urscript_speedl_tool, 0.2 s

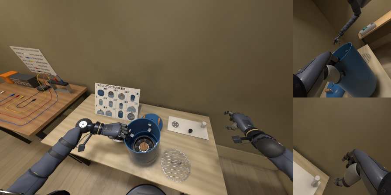R 482 501 341, 5 82 57, 8 -57 82, 42, tips 15 8 125, 15 86 125, 6 44 74, -10 40 66, -21 40 59. L -121 547 246, 52 86 -1, -86 52 0, 0, tips 16 -39 122, 21 -53 124, 3 -50 124, -12 -55 120, -27 -67 108. Base. Head 6 43. Camera 761, 0 68 74, 100 0 0

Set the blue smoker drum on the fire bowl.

speedl(in_tool([0.000, 0.000, 0.000, 0.00, 0.00, 0.00]), a=5) # right
rq_move(143) # right
set_thumb([0.000, 0.000, 0.000]) # right
set_index([0.000, 0.000, 0.000]) # right
set_middle([0.000, 0.000, 0.000]) # right
set_ring([0.000, 0.000, 0.000]) # right
set_little([0.000, 0.000, 0.000]) # right
speedl(in_tool([0.001, -0.018, 0.021, -0.19, -0.01, 0.00]), a=5) # left
rq_move(255) # left
set_thumb([0.000, 0.000, 0.000]) # left
set_index([0.000, 0.000, 0.000]) # left
set_middle([0.000, 0.000, 0.000]) # left
set_ring([0.000, 0.000, 0.000]) # left
set_little([0.000, 0.000, 0.000]) # left
set_base([0.000, 0.000, 0.00])
set_head([0.00, 0.00])
